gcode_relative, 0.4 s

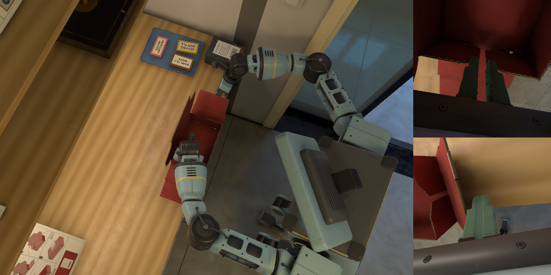R 604 -285 82, 17 36 -92, 14 -93 -34, 0. L 565 56 73, 1 0 -100, -99 -15 -1, 11. Base. Camera 392 440 1591, 10 -33 -94, -88 -47 7

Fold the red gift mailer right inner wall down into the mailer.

T1 G91 G1 X-0.2 Y30.1 Z19.4 A5.5 B1.4 C0.6 S33.0
T2 G91 G1 X0.1 Y0.0 Z-0.4 A0.0 B0.0 C0.0 S12.9
